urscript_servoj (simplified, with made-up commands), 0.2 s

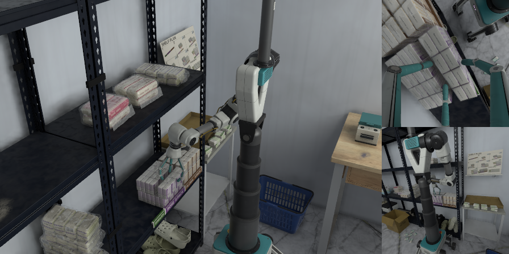R joints 26 6 -79 96 16 -93 -41, 393 124 810, 18 0 -98, -49 87 -9, 78, tips 0 -42 200, 44 25 200, -36 21 199. Torso joints 535. Base. Camera -544 1661 2117, 41 -77 -49, -89 -46 0
servoj([0.4594, 0.1025, -1.3724, 1.6744, 0.2866, -1.6299, -0.7097])
rq_move(142)
set_thumb([0.000, -0.042, 0.200])
set_index([0.044, 0.025, 0.200])
set_middle([-0.036, 0.021, 0.199])
set_torso([0.535])
set_base([0.000, 0.000, 0.0000])

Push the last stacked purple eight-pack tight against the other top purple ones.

servoj([0.4319, 0.1277, -1.4569, 1.7250, 0.1036, -1.6074, -0.6289])
set_thumb([0.000, -0.042, 0.199])
set_middle([-0.037, 0.021, 0.199])
